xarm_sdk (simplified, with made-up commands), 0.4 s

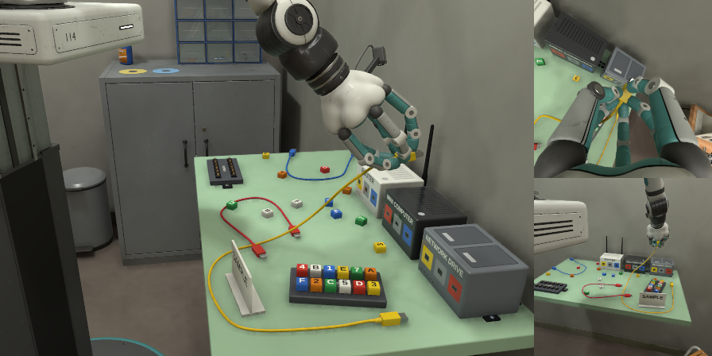R 700 -50 230, 66 17 -73, 5 -98 -18, 12, tips 0 -13 145, 22 -8 147, 8 12 145, -8 12 145, -13 -5 145. Base. Camera 658 -753 472, -20 90 -39, 97 23 1
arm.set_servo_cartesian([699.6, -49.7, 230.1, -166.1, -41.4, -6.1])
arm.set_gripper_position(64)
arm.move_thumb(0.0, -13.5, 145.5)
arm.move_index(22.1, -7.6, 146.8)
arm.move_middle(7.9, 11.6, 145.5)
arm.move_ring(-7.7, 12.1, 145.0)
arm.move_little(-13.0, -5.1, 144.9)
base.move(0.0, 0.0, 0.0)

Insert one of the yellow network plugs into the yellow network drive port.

arm.set_servo_cartesian([710.7, -54.0, 139.6, -164.7, -40.0, -3.2])
arm.set_gripper_position(0)
arm.move_thumb(0.0, -2.8, 138.9)
arm.move_index(3.2, -0.6, 135.8)
arm.move_middle(-1.8, -2.2, 135.6)
arm.move_ring(1.0, -1.6, 135.4)
arm.move_little(2.5, 0.8, 135.2)
